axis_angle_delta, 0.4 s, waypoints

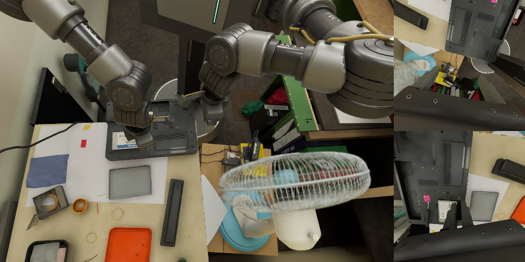R 497 -15 860, 0 0 -100, 74 67 0, 10. L 370 148 927, 0 -1 -100, -91 -42 0, 92. Base. Camera 681 157 1529, -38 -3 -92, -32 94 10

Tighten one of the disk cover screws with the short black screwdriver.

right position: 0.1 -0.2 -0.3; rotation: -0.01 0.00 -1.00 36.1; gripper: 0.0
left position: 0.0 0.0 0.0
base: 0.0 0.0 0.0
